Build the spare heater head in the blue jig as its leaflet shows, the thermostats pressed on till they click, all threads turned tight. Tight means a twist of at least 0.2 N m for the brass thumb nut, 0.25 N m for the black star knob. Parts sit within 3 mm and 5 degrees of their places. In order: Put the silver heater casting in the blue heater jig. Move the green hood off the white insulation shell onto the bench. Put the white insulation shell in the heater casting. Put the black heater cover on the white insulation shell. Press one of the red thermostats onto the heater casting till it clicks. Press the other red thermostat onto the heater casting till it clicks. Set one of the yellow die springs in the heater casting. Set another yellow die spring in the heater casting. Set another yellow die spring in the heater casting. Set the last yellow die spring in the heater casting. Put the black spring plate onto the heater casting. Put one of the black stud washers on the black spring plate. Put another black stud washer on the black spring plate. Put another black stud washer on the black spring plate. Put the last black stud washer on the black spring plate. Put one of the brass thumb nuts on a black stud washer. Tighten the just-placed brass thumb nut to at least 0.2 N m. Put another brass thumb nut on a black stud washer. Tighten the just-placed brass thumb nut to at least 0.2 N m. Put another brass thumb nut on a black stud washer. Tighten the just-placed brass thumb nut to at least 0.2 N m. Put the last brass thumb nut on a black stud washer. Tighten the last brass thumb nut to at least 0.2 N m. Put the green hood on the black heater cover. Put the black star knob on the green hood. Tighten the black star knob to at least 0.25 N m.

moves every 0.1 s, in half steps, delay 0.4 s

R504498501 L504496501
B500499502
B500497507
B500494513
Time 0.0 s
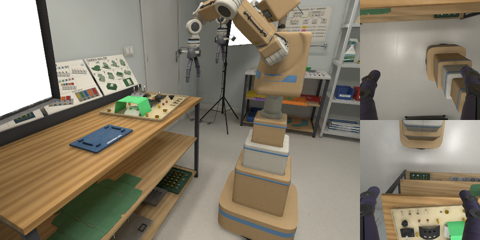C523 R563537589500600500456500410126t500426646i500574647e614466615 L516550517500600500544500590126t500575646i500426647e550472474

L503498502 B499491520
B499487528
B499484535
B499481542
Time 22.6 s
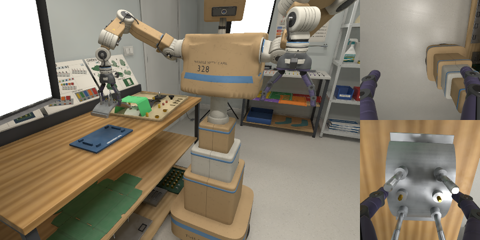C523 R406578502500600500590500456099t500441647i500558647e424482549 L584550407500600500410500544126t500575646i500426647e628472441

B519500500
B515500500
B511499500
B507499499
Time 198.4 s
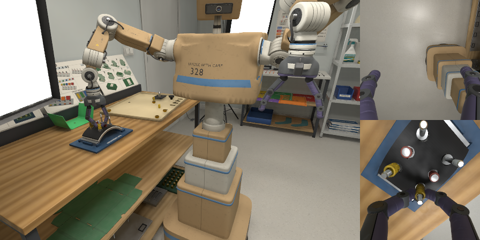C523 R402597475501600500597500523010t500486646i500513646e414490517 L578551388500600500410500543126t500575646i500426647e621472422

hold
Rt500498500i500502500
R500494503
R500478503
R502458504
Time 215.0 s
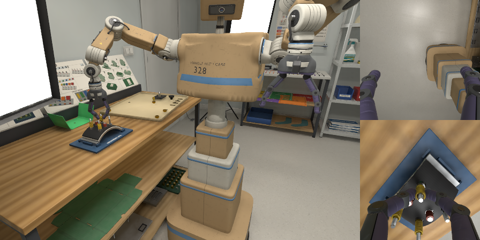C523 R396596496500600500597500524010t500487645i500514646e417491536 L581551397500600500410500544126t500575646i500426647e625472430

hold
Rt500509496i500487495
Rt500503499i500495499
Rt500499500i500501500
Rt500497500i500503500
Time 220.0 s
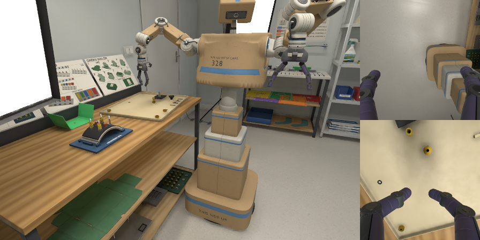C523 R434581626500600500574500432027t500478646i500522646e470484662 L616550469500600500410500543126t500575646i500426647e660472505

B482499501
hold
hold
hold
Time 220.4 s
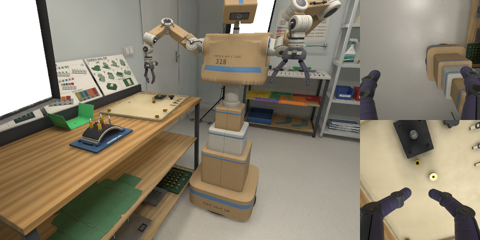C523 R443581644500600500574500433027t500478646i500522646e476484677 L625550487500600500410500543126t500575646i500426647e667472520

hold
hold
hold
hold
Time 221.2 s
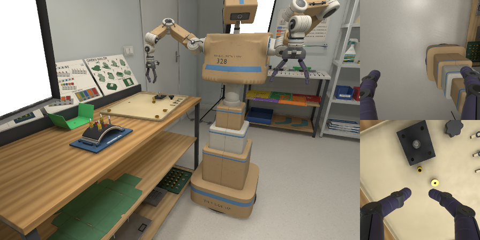C523 R443581645500600500574500433027t500478646i500522646e477484679 L625550488500600500410500543126t500575646i500426647e668472522

R505560506499490502500
R505566506499490502500
R505566506499492502500
R505564506500492500500
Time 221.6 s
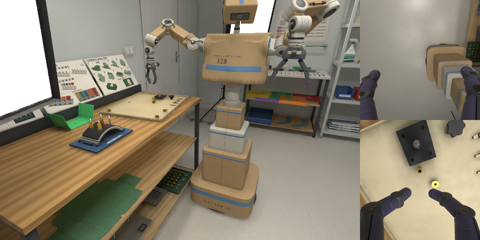C523 R443586645500600500575500434027t500478646i500522646e475487678 L625551488500600500410500543126t500575646i500426647e668472522

R506562505502492501500
R505556504500494503500
R503544502499496502500
R503532502
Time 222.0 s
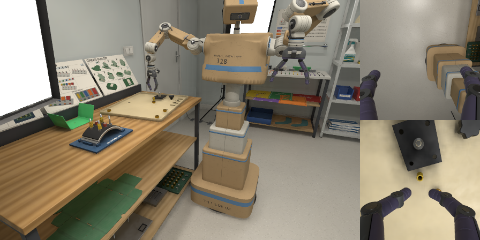C523 R444602646501600500580499440027t500478646i500522646e470494677 L625550488500600500410500543126t500575646i500426647e668472522

R503524502
hold
R503502500
hold
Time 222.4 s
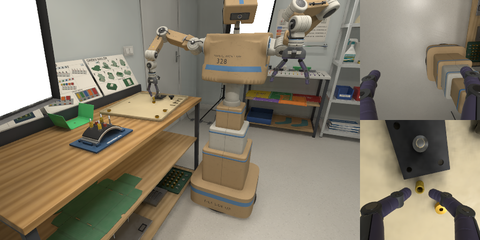C523 R444612647500600500582500443027t500478646i500522646e467500675 L625551488500600500410500543126t500575646i500426647e668472522

hold
Rt500504500i500496500
hold
Rt500504500i500496500
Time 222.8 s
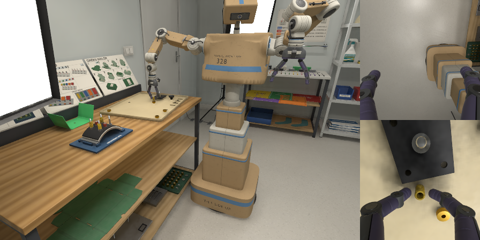C523 R445614647500600500582500443027t500478646i500522646e466501675 L625551488500600500410500543126t500575646i500426647e668472522

Rt500504500i500496500
Rt500504500i500496500
Rt500504500i500496500
Rt500504500i500496500
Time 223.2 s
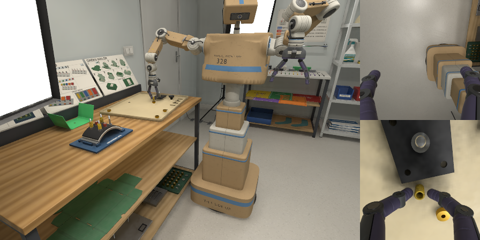C523 R444614647500600500582500443019t500482646i500518646e466501675 L625551488500600500410500543126t500575646i500426647e668472522

Rt500501499i500497499
Rt500506498i500490496
Rt500510495i500483492
R502494501t500512495i500482492
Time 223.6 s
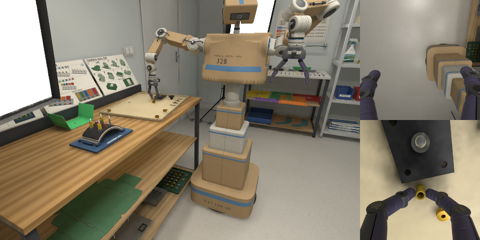C523 R444614647500600500582500443013t500485646i500515647e466501675 L625551488500600500410500543126t500575646i500426647e668472522

R502478501t500512495
R502456501
R504428501
R504404498
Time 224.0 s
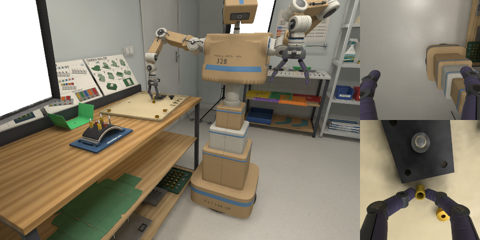C523 R444614647500600500582500443010t500486645i500514646e466501675 L625551488500600500410500543126t500575646i500426647e668472522

R504394488500502500500
R504392475500506500500
R506408452501510498500
R505422429501514498500
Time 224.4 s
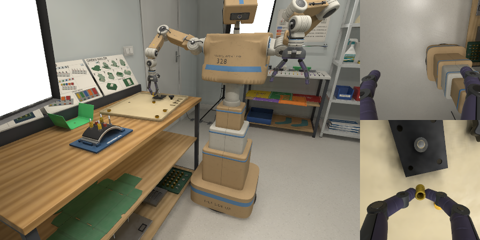C523 R444598646499600500582500442010t500486645i500513646e471493677 L625551488500600500410500543126t500575646i500426647e668472522

R508450409500518497500
R508470396498522499500e453518443
R510486390498524499500e448520429
R511494388500524500500e448522416
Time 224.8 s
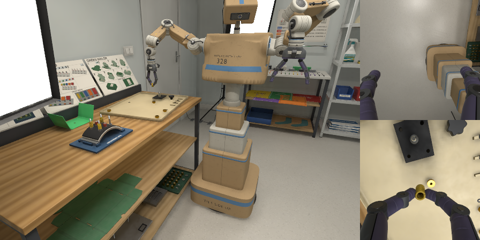C523 R445580635499600501577501436010t500486645i500513646e474486676 L625551488500600500410500543126t500575646i500426647e668472522

R511498388498522499500e458510406
R509498387497522500500
R511496388497522500500
R511496388497522500500
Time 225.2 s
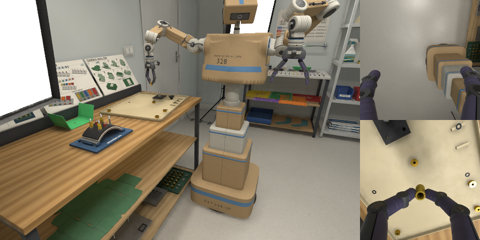C523 R446578616499600501567501426010t500486645i500513646e464489662 L625550488500600500410500543126t500575646i500426647e668472522

R511494388497522500500
R509496397497520500500
R508496416496516499500
R507496443496510499500
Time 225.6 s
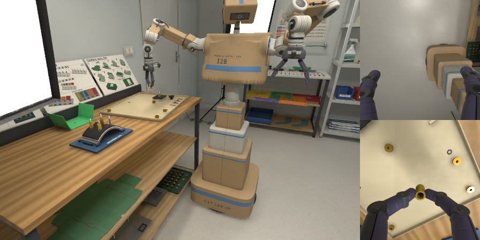C523 R448578590500600502552502415010t500487645i500513646e461485639 L625551488500600500410500543126t500575646i500426647e668472522

R503494472
hold
R500496500
R502496501499500502500
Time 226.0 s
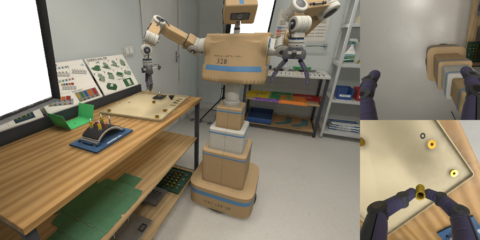C523 R449578575500600501543501410010t500487645i500513646e463484623 L625551488500600500410500543126t500575646i500426647e668472522

hold
R502496501
hold
hold
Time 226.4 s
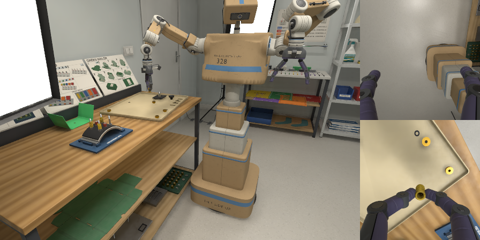C523 R449578574500600500543500410010t500487645i500513646e463484622 L625551488500600500410500543126t500575646i500426647e668472522

R502496504
R501496506
hold
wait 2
B501500500
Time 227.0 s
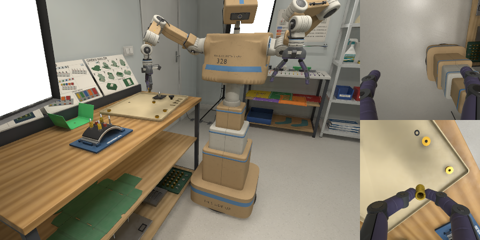C523 R449578574500600500543500410010t500487645i500513646e463483622 L625551488500600500410500543126t500575646i500426647e668472522

B504500500
B509500500
B514500500
B520500500
B525500500
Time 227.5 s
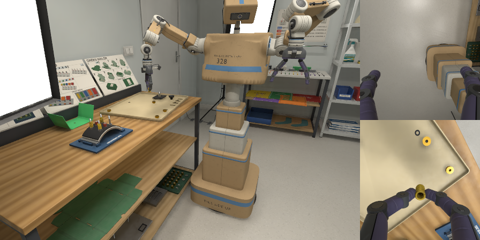C523 R448578573500600500543500410010t500487645i500513646e463483622 L625550487500600500410500543126t500575646i500426647e668472521

B529500499
B533500499
B536501500
B540501500
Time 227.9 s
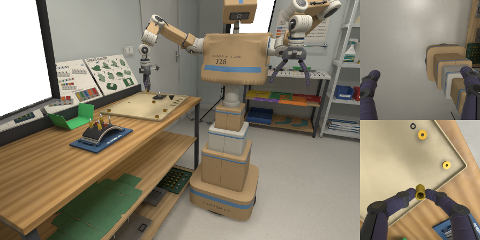C523 R445578567500600500543500410010t500487645i500513646e460484615 L622551481500600500410500543126t500575646i500426647e664472514

B543500500
B545500499
B547500499
B548500500
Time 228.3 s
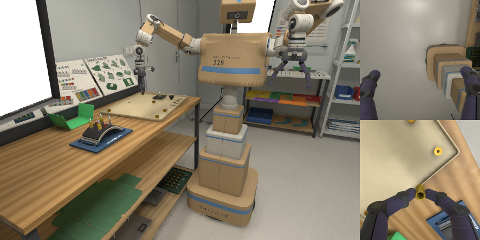C523 R439578554500600500543500410010t500487645i500513646e454483602 L615551467500600500410500543126t500575646i500426647e658472501

B548500500
B548501499
B548501499
B547500500
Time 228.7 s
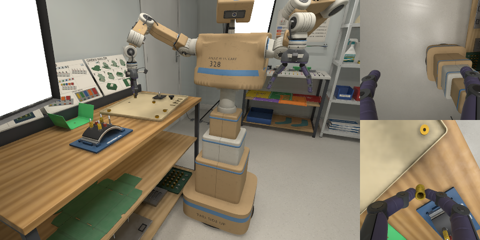C523 R431578536500600500543500410010t500487645i500513646e445483584 L607551450500600500410500543126t500575646i500426647e650472483

B545500500
B542500500
B539500499
B536500499
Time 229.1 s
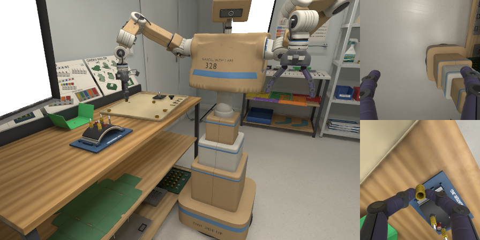C523 R421578516500600500543500410010t500487645i500513646e437483567 L597551430500600500410500543126t500575646i500426647e641472465

B532501500
B528501500
B524500500
B519500500
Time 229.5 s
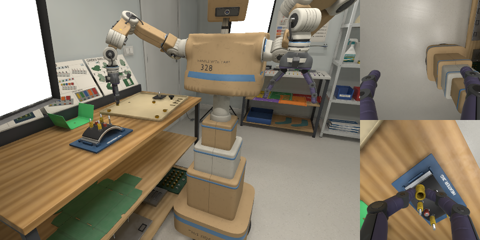C523 R415578504500600500542500409010t500487645i500513646e430483553 L591550417500600500410500543126t500575646i500426647e634472450

B514500500
B509500500
hold
hold
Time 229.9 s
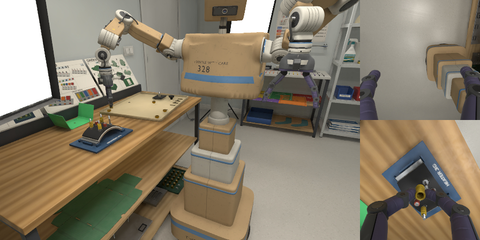C523 R410578494500600500542500409010t500487645i500513646e425483543 L586551407500600500410500543126t500575646i500426647e630472441

hold
hold
hold
R501510496
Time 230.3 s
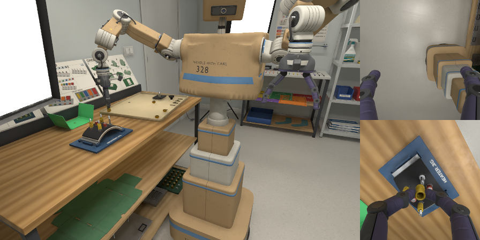C523 R410578492500600500542500409010t500487645i500513646e424483541 L586550405500600500410500543126t500575646i500426647e629472439

R500522493
R498526493
R498522493
R500512497
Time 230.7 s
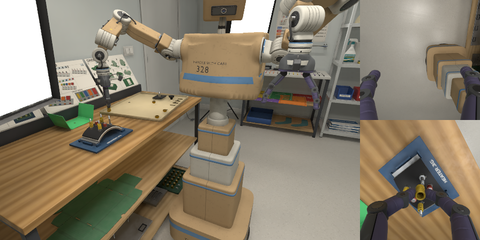C523 R410579492500600500542500409010t500487645i500513646e424484540 L586551405500600500410500543126t500575646i500426647e629472439

R501502498
hold
hold
hold
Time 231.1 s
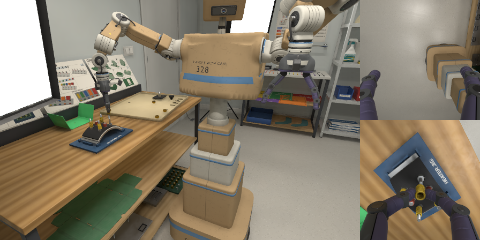C523 R409584491500600501542501409010t500487645i500513646e424487537 L586551405500600500410500543126t500575646i500426647e629472439

hold
hold
R503498500
hold
hold
R502496501
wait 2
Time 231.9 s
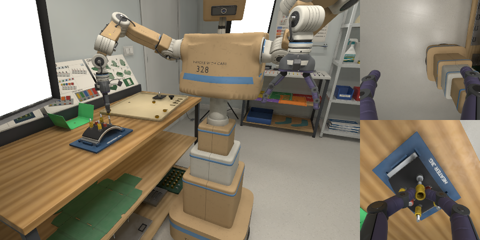C523 R409584490500600500542500409010t500487645i500513646e424487537 L586551405500600500410500543126t500575646i500426647e629472439

R502498504500502500500
R501502506
R502506504
R503506502
R502504501
R502504501
R500504503
